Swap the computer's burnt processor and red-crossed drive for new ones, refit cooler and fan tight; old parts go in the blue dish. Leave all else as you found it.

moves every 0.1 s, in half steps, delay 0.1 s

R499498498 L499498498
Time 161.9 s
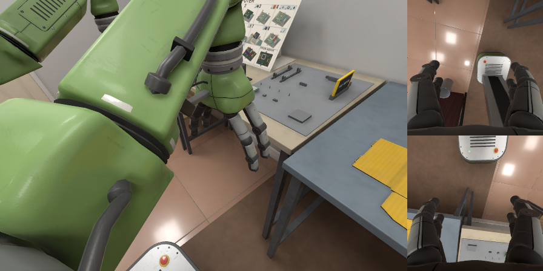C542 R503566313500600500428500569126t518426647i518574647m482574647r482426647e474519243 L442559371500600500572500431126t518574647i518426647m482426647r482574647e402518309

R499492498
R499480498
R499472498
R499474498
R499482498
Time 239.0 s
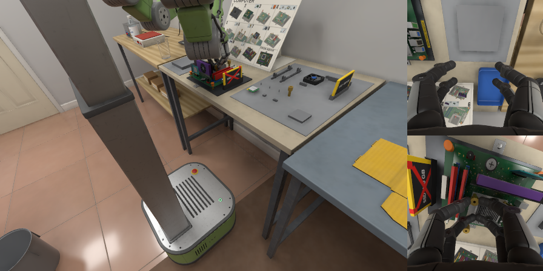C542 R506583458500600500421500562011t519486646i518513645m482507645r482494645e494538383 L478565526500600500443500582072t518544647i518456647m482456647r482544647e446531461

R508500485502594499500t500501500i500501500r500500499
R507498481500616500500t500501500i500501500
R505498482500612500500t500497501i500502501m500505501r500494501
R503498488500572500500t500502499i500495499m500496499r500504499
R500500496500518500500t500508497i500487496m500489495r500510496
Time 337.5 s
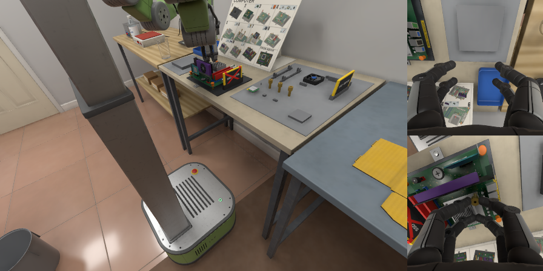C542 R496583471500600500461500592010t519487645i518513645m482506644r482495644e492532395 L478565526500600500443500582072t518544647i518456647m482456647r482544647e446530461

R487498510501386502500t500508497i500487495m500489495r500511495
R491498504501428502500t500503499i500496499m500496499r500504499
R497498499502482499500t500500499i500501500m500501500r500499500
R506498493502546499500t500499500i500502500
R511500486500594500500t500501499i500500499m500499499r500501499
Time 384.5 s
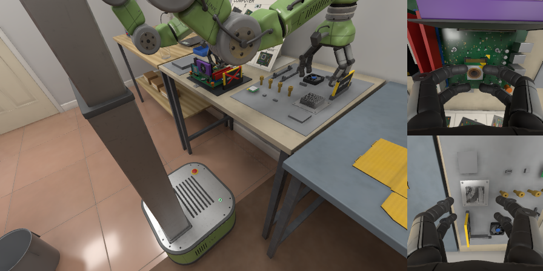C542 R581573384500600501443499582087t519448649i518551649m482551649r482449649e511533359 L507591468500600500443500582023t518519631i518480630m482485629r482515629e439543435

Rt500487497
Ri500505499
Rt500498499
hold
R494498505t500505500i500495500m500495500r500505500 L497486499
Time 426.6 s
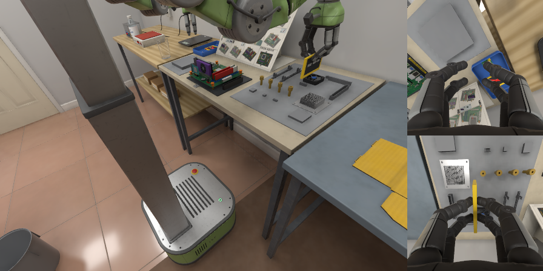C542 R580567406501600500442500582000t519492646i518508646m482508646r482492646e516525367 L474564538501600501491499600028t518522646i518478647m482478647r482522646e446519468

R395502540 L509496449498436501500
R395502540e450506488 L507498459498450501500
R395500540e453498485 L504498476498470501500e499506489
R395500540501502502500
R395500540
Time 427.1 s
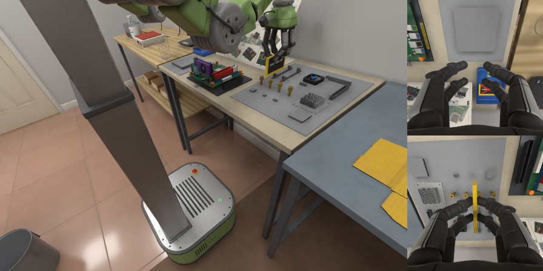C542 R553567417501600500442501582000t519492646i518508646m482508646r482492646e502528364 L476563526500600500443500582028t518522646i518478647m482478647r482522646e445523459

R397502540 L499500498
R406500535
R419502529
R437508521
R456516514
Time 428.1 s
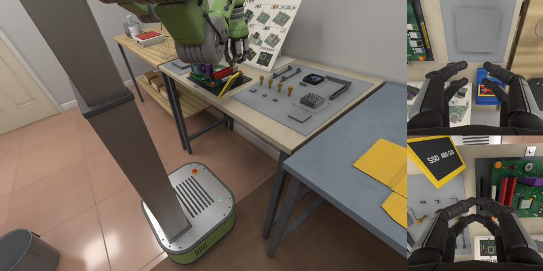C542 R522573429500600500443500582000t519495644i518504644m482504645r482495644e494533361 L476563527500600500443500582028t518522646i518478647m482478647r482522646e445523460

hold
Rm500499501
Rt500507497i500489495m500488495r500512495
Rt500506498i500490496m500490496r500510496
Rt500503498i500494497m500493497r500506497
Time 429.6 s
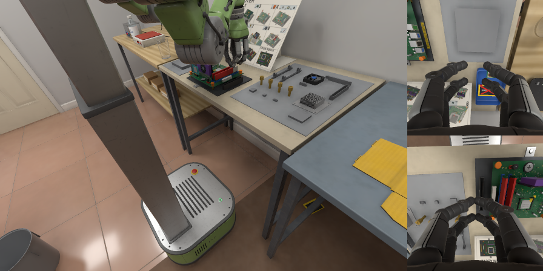C542 R521573429500600500443500582000t519493646i518506647m482506647r482494647e493533360 L476564526500600500443500582028t518522646i518478647m482478647r482522646e444523459

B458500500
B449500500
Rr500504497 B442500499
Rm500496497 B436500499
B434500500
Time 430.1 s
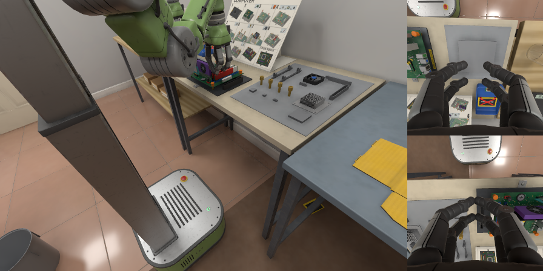C542 R502573415500600500443500582000t519493646i518506646m482506647r482494647e474533346 L456563512500600500443500582028t518522646i518478647m482478647r482522646e425523445

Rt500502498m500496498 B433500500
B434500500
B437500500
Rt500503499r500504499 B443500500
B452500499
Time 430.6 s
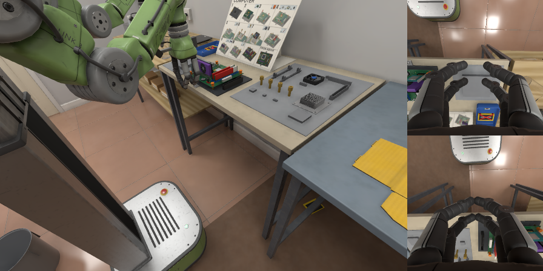C542 R474573394500600500443500582000t519492646i518505646m482506646r482494646e446533326 L429563491500600500443500582028t518522646i518478647m482478647r482522646e397523425

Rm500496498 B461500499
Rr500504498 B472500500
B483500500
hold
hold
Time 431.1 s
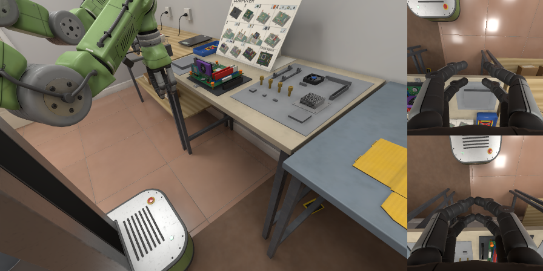C542 R459572383500600500443500582000t519493646i518505646m482506646r482494646e431533315 L413563480500600500443500582028t518522646i518478647m482478647r482522646e383523414

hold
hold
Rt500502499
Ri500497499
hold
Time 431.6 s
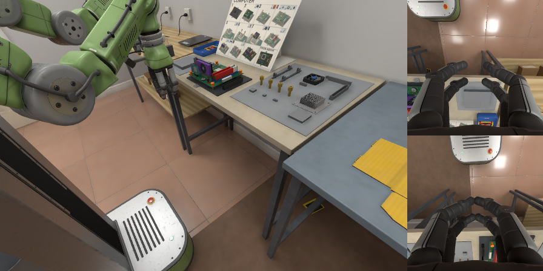C542 R460573383500600500443500582000t519493646i518505646m482506646r482494646e431533315 L414564481500600500443500582028t518522646i518478647m482478647r482522646e383523414

hold
hold
R515492491500502500500m500497499 L511496481
R532482478500504500500t500501499i500499499m500499499r500501499 L521492459r500501500
R546472467500504500500t500497500i500504500m500504500r500496500 L531486439
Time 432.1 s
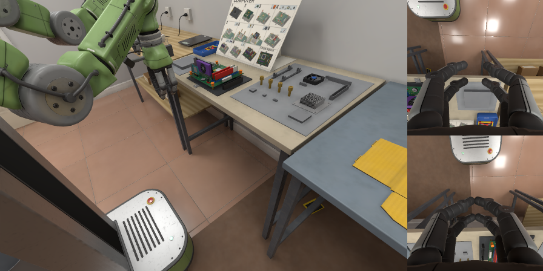C542 R460572383500600500444500583000t519492646i518506646m482506646r482494646e431532315 L415563479500600500443500582028t518522646i518478647m482478647r482522646e382523413

R555468463500506500500t500495501i500507501m500507501r500493501 L539482424500498500500
R560466463500506500500t500492501i500510501m500511501r500490501 L548482413
R562466462499506498500t500496500i500506500m500506500r500494500 L552482409
R562466462499506498500t500495500i500506500m500506500r500494500 L554482408
R561466465500506500500 L553482406500498500500
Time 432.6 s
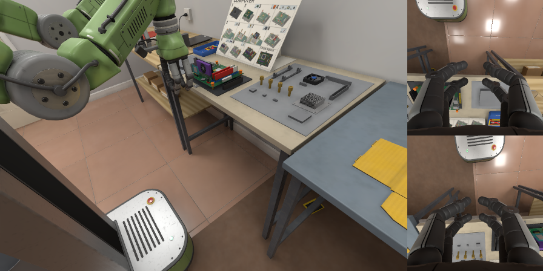C542 R475564374500600500448500585013t519485647i518514647m482516647r482485646e433527314 L426559460500600501443499582028t518522646i518478647m482478647r482522646e382523402

R562466462499506498500t500495500i500505500m500505500r500495500 L551484407
R560466463499508498500m500503500r500497500 L551482407497498499500
R558466464499508498500t500496500i500504500m500504500r500496500 L553482406
R554468465500506500500t500497500i500503500 L551482407m500499500
R544474472499504498500t500497500i500503500m500503500r500497500 L547484416
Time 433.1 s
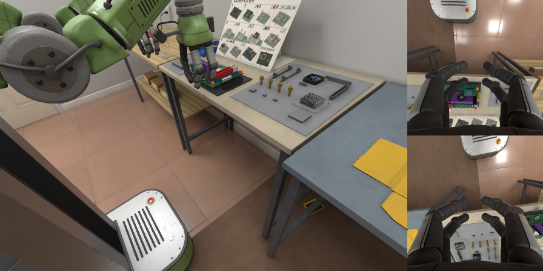C542 R491555364500600501453499589025t519479647i518520647m482521647r482479646e438520315 L440555436500600501441499581028t518522646i518478647m482478647r482522646e382520394

R533480480499504498500t500499500m500501500r500499500 L541486428497498499500
R515488491 L531488443
L521492459
R497500499 L509496478
Re492460493 Le494476496
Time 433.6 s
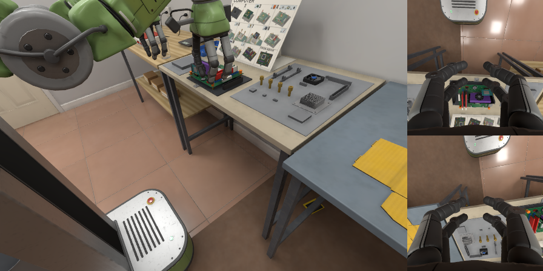C542 R499551360500600500456500590030t519477647i518523647m482523647r482477646e442516316 L450552418500600500441500580028t518522646i518478647m482477647r482522646e384517391

hold
hold
hold
hold
hold
L498498501
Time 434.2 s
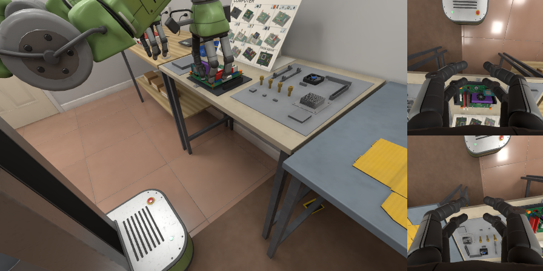C542 R499551360500600500456500590030t519477647i518523647m482523647r482477646e442517316 L451551418500600500441500580028t518522646i518478647m482477647r482522646e383514390

L498498501
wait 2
L497500499
R499504498 L497506499
R499512498e501510502 L499512498e502514499
R497518499e501518502 L500518500e503522501
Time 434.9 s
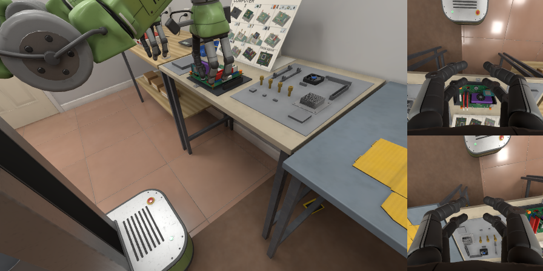C542 R499552360500600500456500590030t519477647i518523647m482523647r482477646e442517316 L451552418500600500441500580028t518522646i518478647m482477647r482522646e383514390

R497526499e501526502 L497526499e503528501
R497530499e501532502 L497532499e500532500
R497538499e501538502 L497538499e500536500
R497544499e501542502 L497542499e500542500
R499548498e501548502 L497548499e500548500
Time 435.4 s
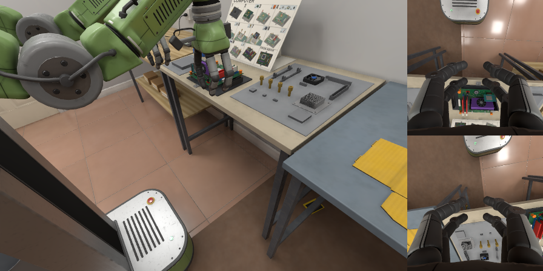C542 R499561360500600500456500590030t519477647i518523647m482523647r482477646e442524316 L451561418500600500441500580028t518522646i518478647m482477647r482522646e383522391

R499548498e503548501 L499548498e500548500
R499544498e503546501 L500546500e500546500
R497544499e501544502 L500544500e500544500
R497542499e501542502 L497542499e500544500
R497540499e503542501 L497540499e500542500
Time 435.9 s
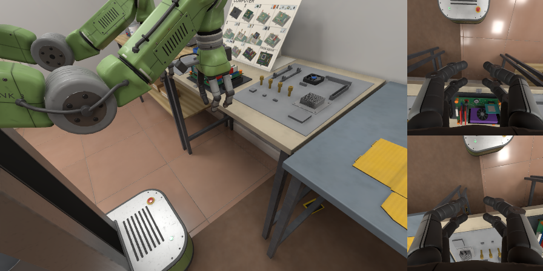C542 R499573360500600500456500590030t519477647i518523647m482523647r482477646e442537316 L451574418500600500441500580028t518522646i518478647m482477647r482522646e383534391

R498540501e504542503 L497540499e500542500
R500542500e503542501 L499542498e500544500
R499544498e501544502 L499544498e500546500
R499544498e501546502 L499544498e500546500
R497544499e501546502 L497544499e500546500
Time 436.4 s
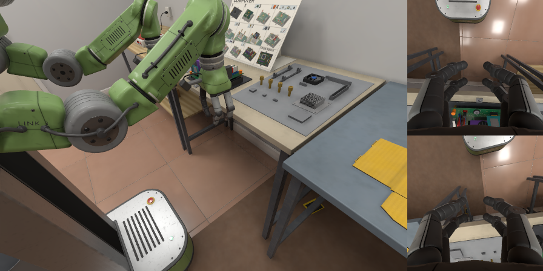C542 R499585360500600500456500590030t519477647i518523647m482523647r482477646e442548316 L451585418500600500441500580028t518522646i518478647m482477647r482522646e383546390

R497542499e501542502 L497542499e500544500
R497540499e501540502 L498540501e500540500
R499538498e503540501 L500538500e500540500
R500538500e503540501 L499540498e500542500
R500538500e503540501 L499540498e500542500
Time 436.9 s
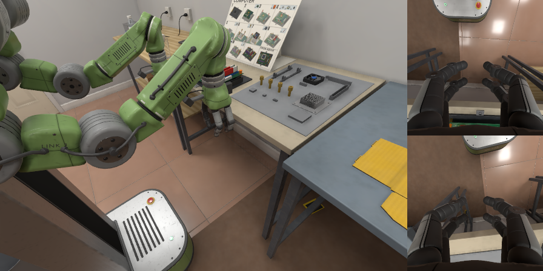C542 R499596360500600500456500590030t519477647i518523647m482523647r482477646e442560316 L451596418500600500441500580028t518522646i518478647m482477647r482522646e383557391

R497540499e501540502 L497540499e500540500
R497540499e501540502 L498538501e500540500
R497540499e501540502 L497538499e500540500
R499540498e503540501 L499540498e500540500
R499538498e503540501 L499540498e500540500
